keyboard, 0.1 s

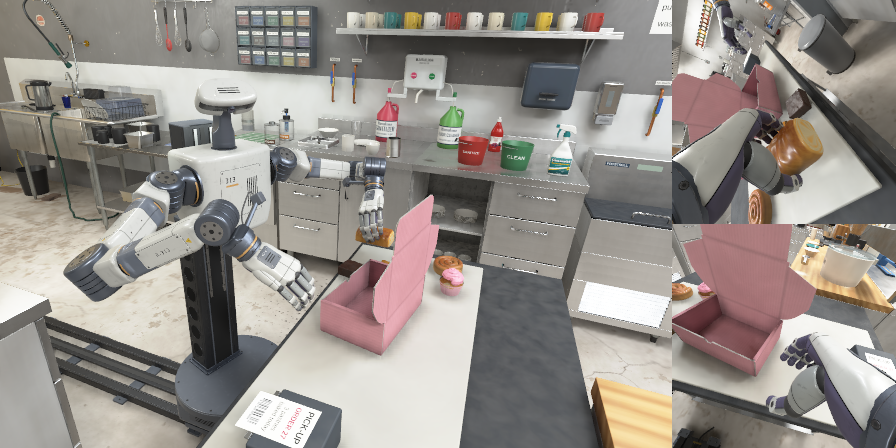R -76 474 753, 20 90 39, 89 0 -45, 58, tips 15 10 124, 21 83 125, 4 83 125, -12 84 122, -27 86 109. L 137 532 1183, 29 94 -19, 42 5 91, 66, tips 15 -7 124, 21 -88 125, 4 -89 125, -12 -87 122, -27 -86 109. Camera 1484, 1 39 92, 100 -3 0

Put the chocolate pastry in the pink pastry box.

R> x1 L> a2 r12 s19 x15
